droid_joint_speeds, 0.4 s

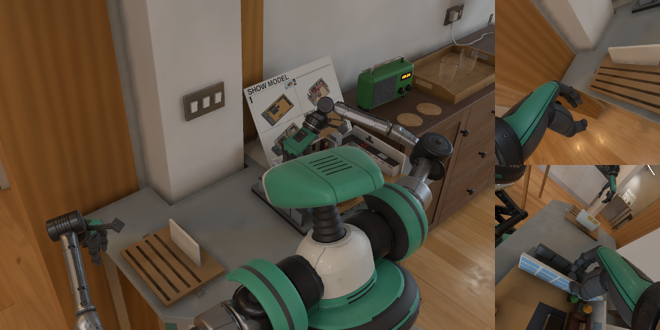R joints 122 78 -87 109 129 -80 -50, 462 -242 132, 0 3 -100, 10 99 3, 19, tips 15 30 124, 24 64 126, 6 64 125, -10 40 61, -21 39 55. L joints 109 86 -69 102 106 -76 -17, 523 380 145, 0 -1 -100, -82 57 0, 32, tips 15 -23 125, 24 -70 126, 7 -70 125, -10 -40 66, -21 -39 60. Torso joints 111. Base. Camera -406 644 1070, 63 -50 -59, -63 -78 -1

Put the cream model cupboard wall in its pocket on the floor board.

[0.00, -0.01, 0.02, -0.01, 0.00, -0.01, 0.01, 0.79, 0.000, 0.000, 0.000, 0.000, 0.000, 0.000, 0.000, 0.000, 0.000, 0.000, 0.001, 0.008, -0.001, 0.000, 0.003, 0.00, 0.00, 0.00, 0.00, 0.00, 0.00, 0.00, 0.67, 0.000, 0.000, 0.000, 0.000, 0.000, 0.000, 0.000, 0.000, 0.000, 0.000, 0.000, 0.000, 0.000, 0.000, 0.000, 0.000, 0.000, 0.000, 0.000]
